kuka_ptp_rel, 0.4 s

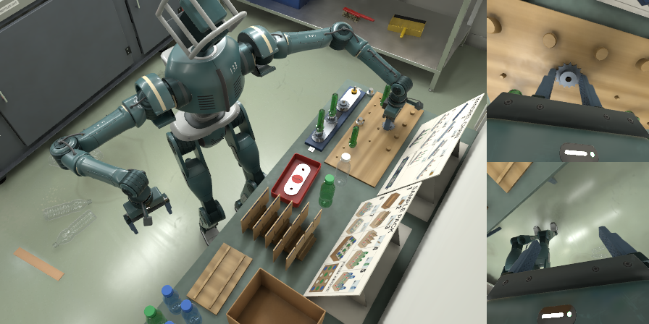R joints 72 87 -62 114 -86 100 -153, 356 -419 199, 0 0 -100, 0 -100 0, 110. L joints 81 75 -103 64 98 -70 8, 420 602 25, -1 0 -100, 34 -94 0, 44. Torso joints 430. Base. Camera 1089 -482 1350, -52 29 -80, 56 83 -6

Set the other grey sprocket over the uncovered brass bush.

L: PTP_REL {A1 -0.07, A2 -0.07, A3 -0.01, A4 -0.14, A5 0.06, A6 0.03, A7 -0.05}
L: GRIP(18.9)
